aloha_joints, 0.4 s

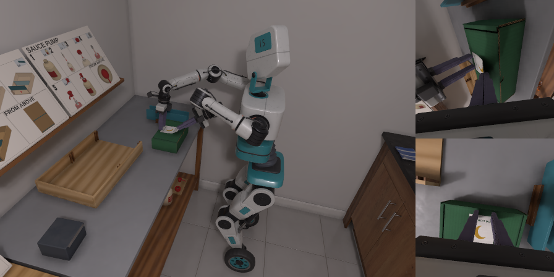R joints 107 -6 -122 46 -57 76 45, 594 -1 91, 8 0 -100, -1 -100 0, 33. L joints 108 -13 -118 103 -120 101 38, 486 -3 101, 80 34 -50, -53 0 -85, 0. Torso joints 326. Base. Camera 86 1314 972, 14 -82 -56, -97 -22 8
[1.886, -0.222, -2.054, 1.798, -2.088, 1.760, 0.658, 0.00, 1.870, -0.100, -2.129, 0.806, -1.001, 1.332, 0.779, 0.26, 0.326, 0.000, 0.000, 0.000]

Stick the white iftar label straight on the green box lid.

[1.886, -0.222, -2.054, 1.798, -2.089, 1.759, 0.659, 0.09, 1.868, -0.095, -2.133, 0.821, -1.007, 1.316, 0.790, 0.26, 0.326, 0.000, 0.000, 0.000]
